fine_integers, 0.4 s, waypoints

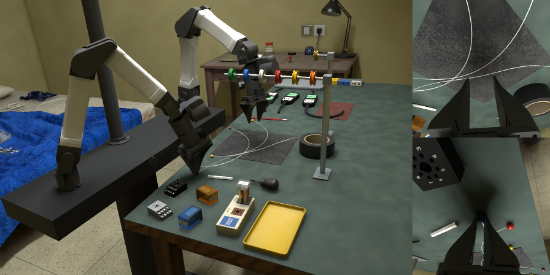R 304 -14 14, 22 33 -92, -86 50 -3, 11. L 369 291 92, 21 -16 -96, 62 79 0, 36. Camera 919 -815 576, -52 75 -40, 84 54 -8
30366,-1430,1422,-13880,23903,2436,1069,36915,29083,9176,9439,27238,-1223,3644

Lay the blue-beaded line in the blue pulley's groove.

30073,-5419,6798,-13229,23479,2919,855,41797,29268,7830,15157,24397,-2767,3641
